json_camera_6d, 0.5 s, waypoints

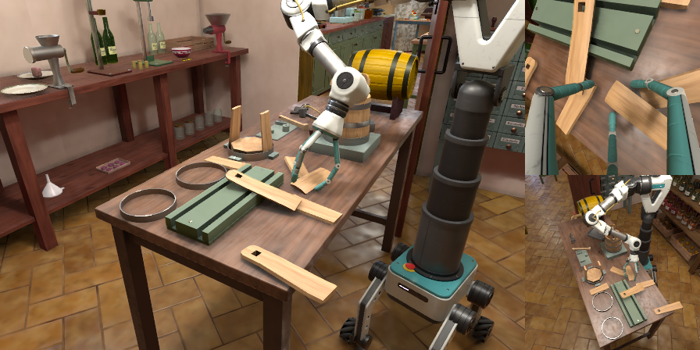R 112 15 1047, -42 89 16, 53 10 84, 80, tips 0 -47 199, 40 24 199, -40 23 199. Base. Camera 517, 0 -89 -45
{"arm": {"position": [0.112, 0.015, 1.047], "rotation": [-0.736, -0.440, 0.514, 0.531, 0.095, 0.842], "gripper": 0.080, "thumb": [0.000, -0.047, 0.199], "index": [0.040, 0.024, 0.199], "middle": [-0.040, 0.023, 0.199]}, "base": [0.000, 0.000, 0.000]}

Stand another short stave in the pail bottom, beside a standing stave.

{"arm": {"position": [0.116, 0.020, 1.055], "rotation": [-0.736, -0.440, 0.514, 0.531, 0.096, 0.842], "gripper": 0.058, "thumb": [0.000, -0.036, 0.199], "index": [0.030, 0.017, 0.199], "middle": [-0.030, 0.017, 0.199]}, "base": [0.000, 0.000, 0.000]}
